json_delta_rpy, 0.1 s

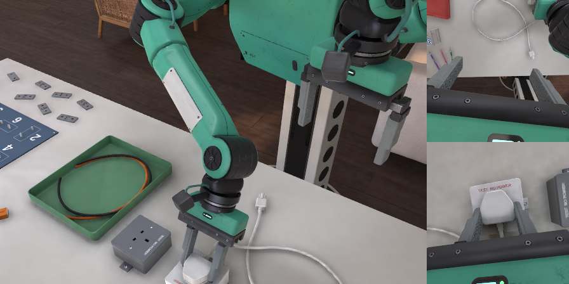R 654 266 56, 45 9 -89, 20 -98 0, 49. L 497 396 337, 0 0 -100, 0 -100 0, 110. Camera 928 587 668, -55 -57 -62, -72 70 -1

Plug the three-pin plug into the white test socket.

{"right": {"position": {"x": -0.6, "y": 0.4, "z": 0.0}, "rotation": {"roll": -0.1, "pitch": 0.1, "yaw": -0.1}, "grip": 0.60}, "left": {"position": {"x": 0.1, "y": -0.1, "z": 0.0}}}
